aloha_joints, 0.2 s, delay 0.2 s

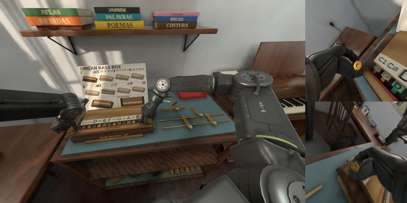R joints 103 55 -111 105 128 -58 -65, 452 -162 98, 0 -1 -100, -18 98 -1, 26, tips 11 21 104, 20 60 105, 5 60 105, -8 35 48, -18 35 42. L joints 124 20 -143 99 88 -72 131, 554 205 100, 0 0 -100, -48 -88 0, 27, tips 14 -21 104, 20 -60 105, 5 -60 105, -9 -35 47, -18 -35 43. Torso joints 620. Base. Head -24 40. Camera 133 -36 519, 70 -31 -65, -41 -91 0
[2.170, 0.351, -2.492, 1.735, 1.532, -1.255, 2.278, 0.33, 0.014, -0.021, 0.104, 0.020, -0.060, 0.105, 0.005, -0.060, 0.105, -0.009, -0.035, 0.047, -0.018, -0.035, 0.043, 1.802, 0.959, -1.941, 1.834, 2.233, -1.021, -1.128, 0.33, 0.011, 0.021, 0.104, 0.020, 0.060, 0.105, 0.005, 0.060, 0.105, -0.008, 0.035, 0.048, -0.018, 0.035, 0.042, 0.620, 0.000, 0.000, 0.000, -0.418, 0.697]

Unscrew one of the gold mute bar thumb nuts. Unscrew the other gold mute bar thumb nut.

[2.046, 0.789, -2.248, 1.948, 1.063, -0.994, 1.495, 0.37, 0.013, -0.019, 0.104, 0.020, -0.062, 0.105, 0.005, -0.061, 0.105, -0.009, -0.035, 0.047, -0.018, -0.035, 0.042, 1.998, 1.079, -2.154, 2.202, 1.380, -0.683, 0.385, 0.39, 0.012, 0.018, 0.104, 0.020, 0.063, 0.105, 0.005, 0.064, 0.105, -0.008, 0.035, 0.048, -0.018, 0.035, 0.042, 0.620, 0.000, 0.000, 0.000, -0.416, 0.697]
